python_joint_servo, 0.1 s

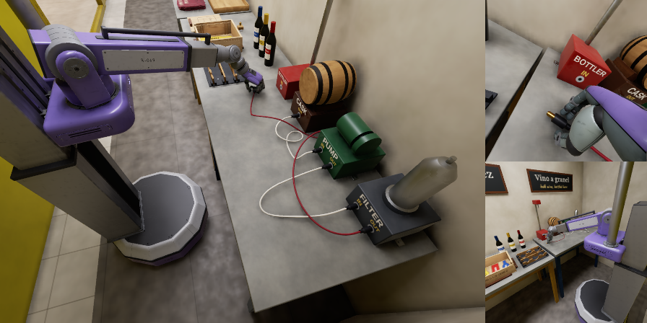R joints -17 73 101 -29 -45 59, 697 148 836, 3 9 -100, 91 -41 0, 28, tips 15 26 122, 23 70 123, 6 69 123, -8 32 79, -18 32 70. Torso joints 703. Base. Camera 295 -737 1522, 22 55 -80, 94 -35 1
arm.servo_j([-0.296, 1.277, 0.101, -0.500, -0.784, 1.021])
arm.gripper.move(0.028)
arm.move_thumb(0.015, 0.026, 0.122)
arm.move_index(0.023, 0.070, 0.123)
arm.move_middle(0.006, 0.069, 0.123)
arm.move_ring(-0.008, 0.032, 0.079)
arm.move_little(-0.018, 0.032, 0.070)
torso.move(0.703)
base.move(0.000, 0.000, 0.000)

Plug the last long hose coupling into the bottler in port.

arm.servo_j([-0.296, 1.276, 0.101, -0.497, -0.783, 1.021])
arm.gripper.move(0.024)
arm.move_thumb(0.015, 0.029, 0.122)
arm.move_index(0.023, 0.065, 0.123)
arm.move_middle(0.006, 0.066, 0.123)
arm.move_ring(-0.008, 0.031, 0.078)
arm.move_little(-0.017, 0.033, 0.071)
